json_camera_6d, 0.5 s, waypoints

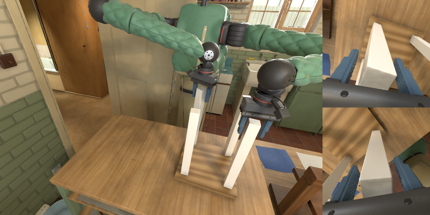R 191 -52 765, -3 85 53, -69 -40 60, 60. L 315 85 551, -3 85 53, -97 -16 20, 60. Camera 700, 3 -85 -53
{"right": {"position": [0.191, -0.052, 0.765], "rotation": [-0.719, 0.352, -0.600, -0.695, -0.398, 0.599], "gripper": 0.060}, "left": {"position": [0.315, 0.085, 0.551], "rotation": [-0.256, 0.503, -0.825, -0.966, -0.162, 0.201], "gripper": 0.060}}

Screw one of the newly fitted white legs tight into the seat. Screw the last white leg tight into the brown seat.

{"right": {"position": [0.191, -0.052, 0.765], "rotation": [0.201, 0.525, -0.827, -0.979, 0.082, -0.185], "gripper": 0.060}, "left": {"position": [0.314, 0.085, 0.551], "rotation": [0.677, 0.407, -0.613, -0.735, 0.338, -0.588], "gripper": 0.060}}
